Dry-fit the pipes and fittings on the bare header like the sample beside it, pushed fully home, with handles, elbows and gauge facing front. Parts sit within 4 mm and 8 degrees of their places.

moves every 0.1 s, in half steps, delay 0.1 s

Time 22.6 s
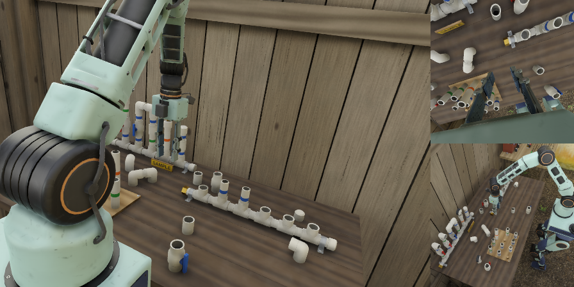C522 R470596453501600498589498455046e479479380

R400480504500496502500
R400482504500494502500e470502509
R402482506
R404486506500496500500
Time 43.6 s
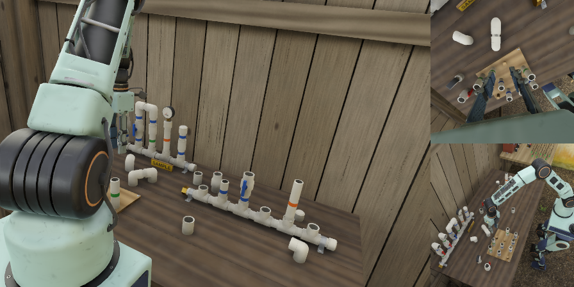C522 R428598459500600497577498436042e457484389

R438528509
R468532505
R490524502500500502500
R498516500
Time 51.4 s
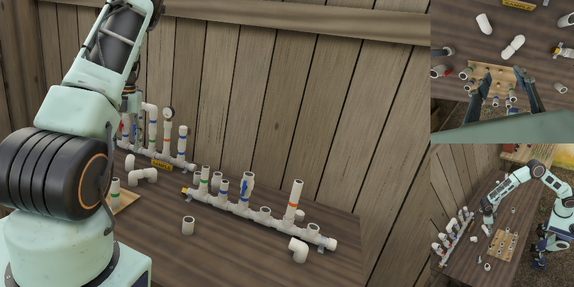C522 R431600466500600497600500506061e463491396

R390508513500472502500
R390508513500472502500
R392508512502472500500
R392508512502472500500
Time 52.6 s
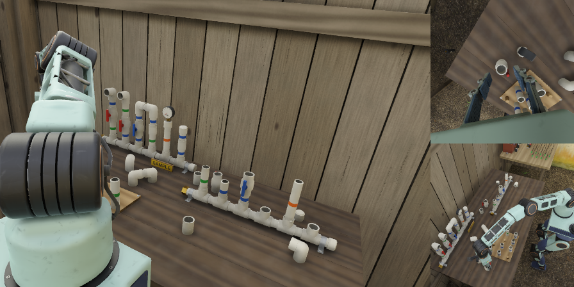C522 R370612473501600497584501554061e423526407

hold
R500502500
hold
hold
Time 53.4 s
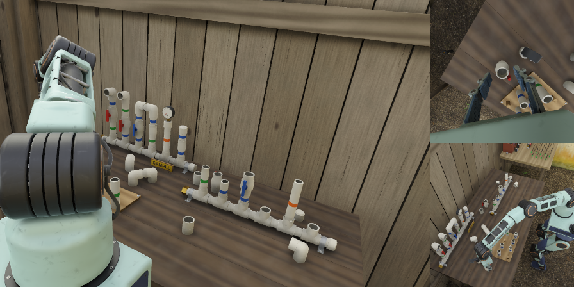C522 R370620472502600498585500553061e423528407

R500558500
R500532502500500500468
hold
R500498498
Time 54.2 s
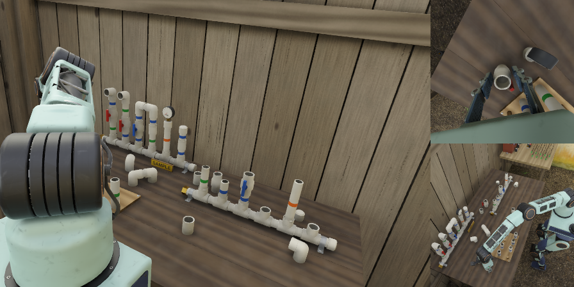C522 R370631472502600499585499553047e422534408

R516428499500506500500
R528410497500512500500
R546408494500520500500
R562418493500526500500
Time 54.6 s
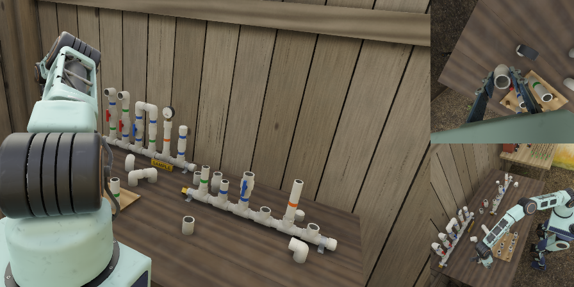C522 R373616472502600499587499549040e426523407

R576434493498530500500
R586446490498532500500
R594458490500532500500
R596466488500532498500
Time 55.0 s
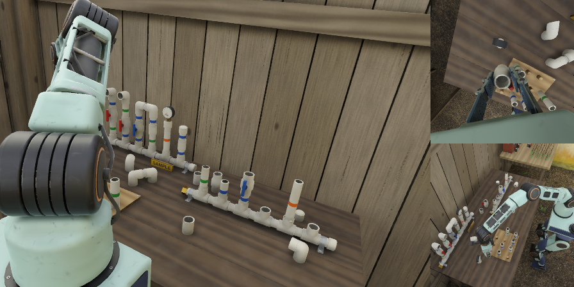C522 R389601470501600499596499528040e439505403

R600474488498532498500
R602482490498532500500
R602488490500530500500
R604490490500532498500
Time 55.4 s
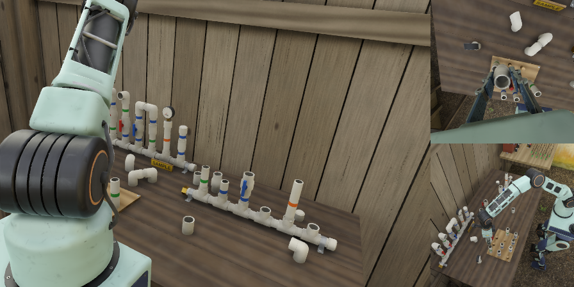C522 R411595467501600499600499504040e451493397

R604490488500532498500e549472476
R600490490500530500500e547476478
R602490490500532500500e541476476
R604490488498532498500
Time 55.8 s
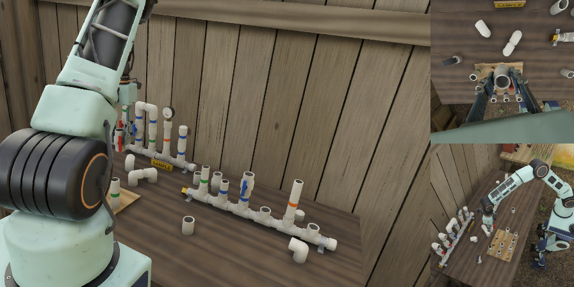C522 R433593465501600499598499480040e462486391

R604492488500532498500
R602492490500532500500
R604492490500532498500
R602492488500532498500
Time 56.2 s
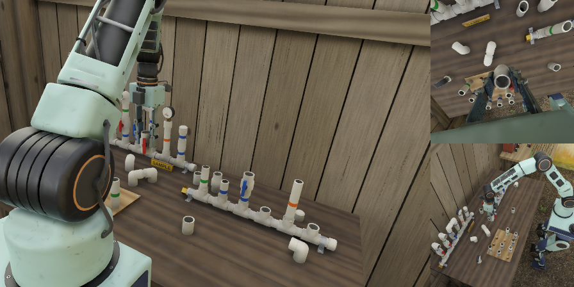C522 R456591462501600499590499456040e470482385

R604490488500532498500
R604490490500530500500
R604492490500528500500
R600492490500526498500
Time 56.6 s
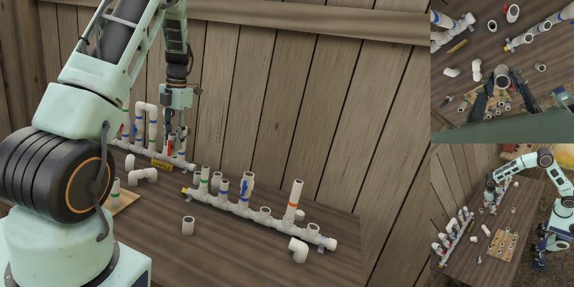C522 R479589460501600499577498436040e477480382

R598494488500522498500
R592502488500514498500
R568512493500508500500
R538518496
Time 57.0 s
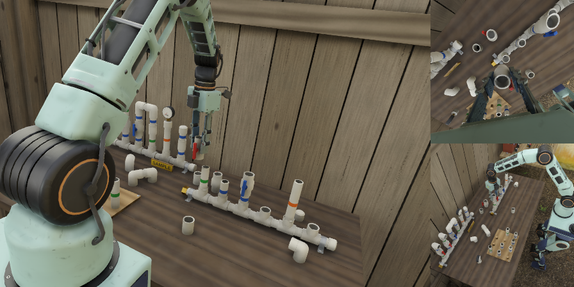C522 R500588457501600498565498424040e484481380

R516516499
R504510500
R500506500
hold
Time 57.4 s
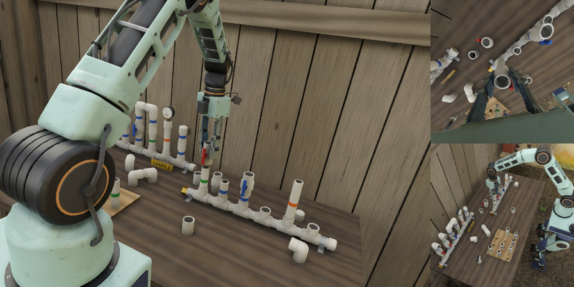C522 R506592456501600498564498423040e486482381

hold
hold
R498508502500500502500
R496516504500500504500e516510505
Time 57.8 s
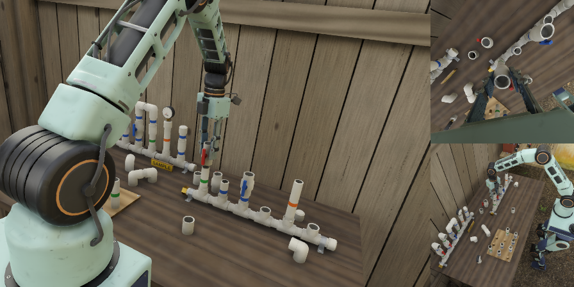C522 R505592457501600498564498424040e486483381

R498522504500500504500
R500524502
R500526500
R500526500
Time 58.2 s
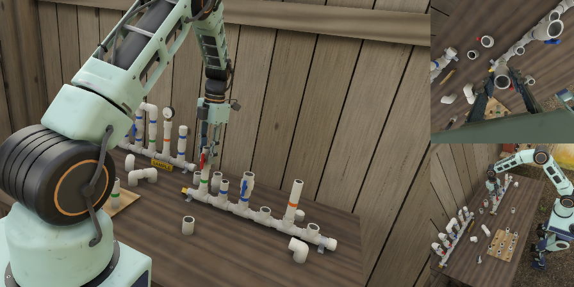C522 R505597457499600498564499423040e489485383

R500520500
R500514500
R500508500
hold
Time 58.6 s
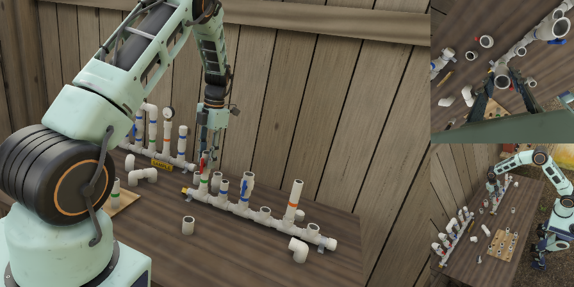C522 R505601457499600498564500423040e489486384

hold
R500506498
R500504500500500500516
R500502500
R500500500
R500494498
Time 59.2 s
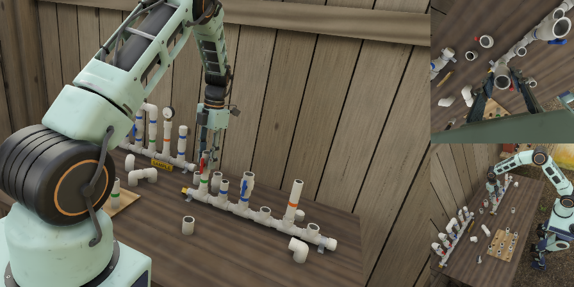C522 R505601457499600498564500423049e489487384

R500490498
R500474500
R498454500
R498438500
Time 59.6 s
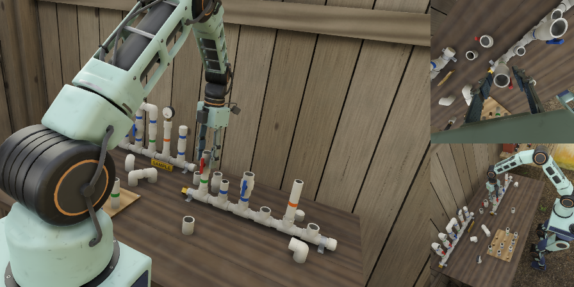C522 R505598457499600498564499423056e489485383

R496436498
R478454491
R451476482500498500497
R425494473500494500500
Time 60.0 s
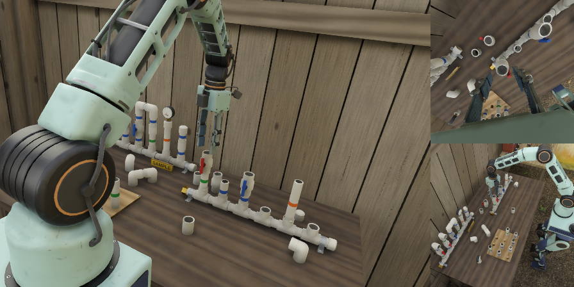C522 R503586456499600499564500423056e486480379

R411506466498492500493
R402512464498492500500
R400512464500492500500
R400512462500492500500
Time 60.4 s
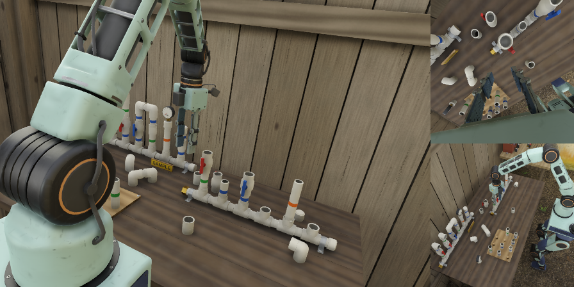C522 R484586450499600498568499427049e478474373

R402512462498492500500
R400512464498492500500
R403512466500492500497
R404518464498492502500
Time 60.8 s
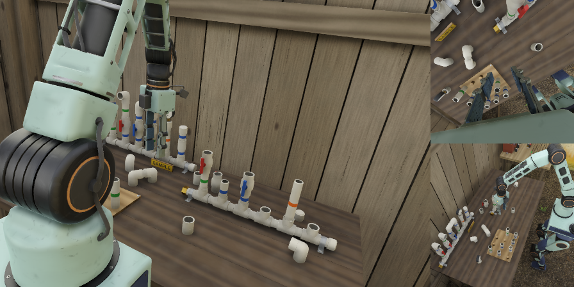C522 R462589441500600498573499431049e469470369

R407526466498490502500
R419544469498492500500
R435558475500494500500
R461558486
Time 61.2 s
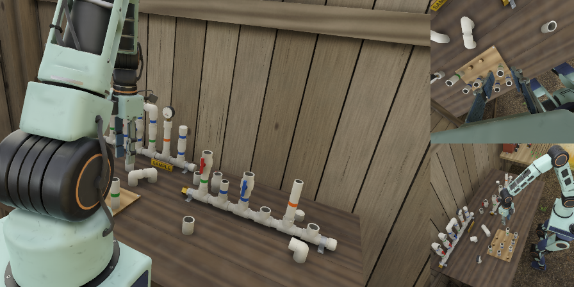C522 R443595434501600497577498436046e463470370

R484544495500498502500
R496528500
R500516502
hold
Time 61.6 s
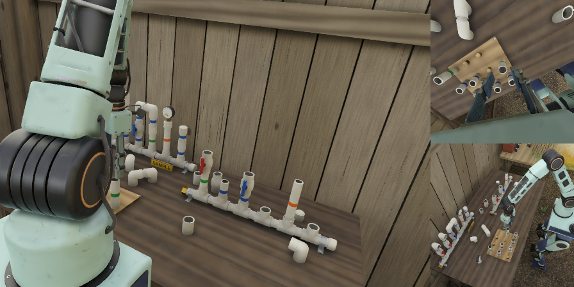C522 R437605432500600497578498438046e460473376

hold
hold
R502516498
R504532496e507514520
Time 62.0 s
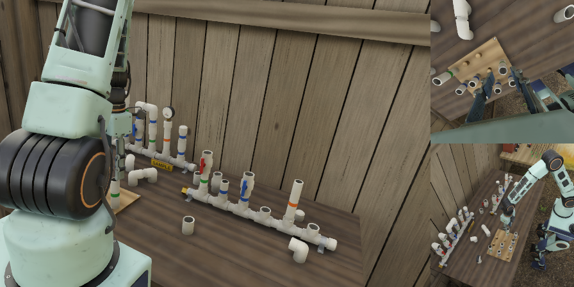C522 R437606432500600497578498438046e461474376

R504546498
R502550500
R500540500
R500522500500502500467
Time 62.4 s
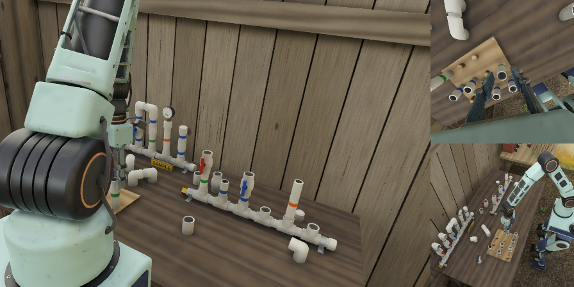C522 R438615432500600497578498438046e461478382

hold
R500498500
R500494500
R500492500
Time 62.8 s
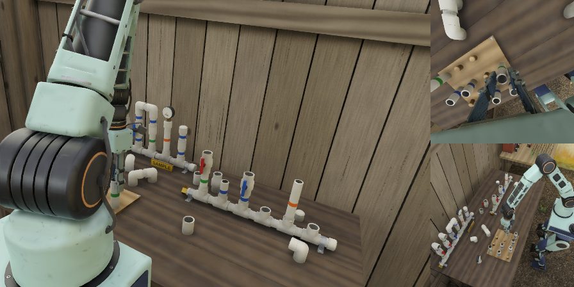C522 R438618432500600497578498437025e461479383

R500476500
R502456500
R518440499
R536438499500498500500
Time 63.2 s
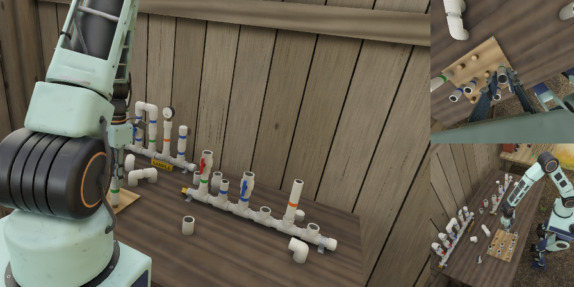C522 R438612432500600497578498437025e461476380

R564452495
R590468490
R599482482498498500500
R599488474500496500500
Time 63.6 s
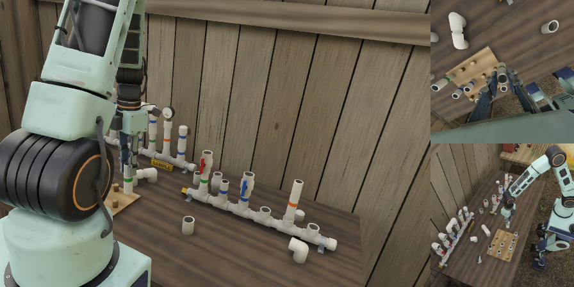C522 R451602431500600498578499438025e467471370

R595490464500496498500
R592492454
R588492452498496498500
R588490452
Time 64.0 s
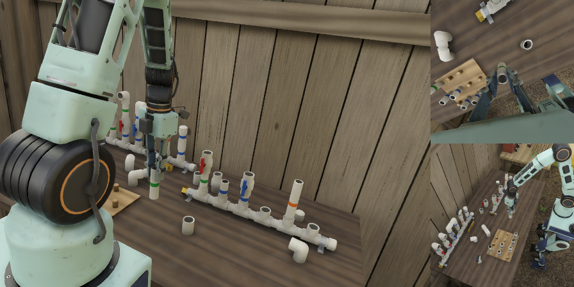C522 R472599423500600498580499440025e473467362

R592490454500496500500
R594490460
R599490472500498498500
R598490486498496498500
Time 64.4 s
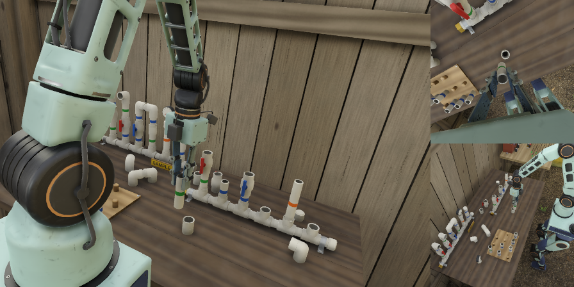C522 R492597413499600498581500442025e476465354

R600492500
R601492516500496498500e551518512
R599494526e555524518
R597494534500498500500e551530524
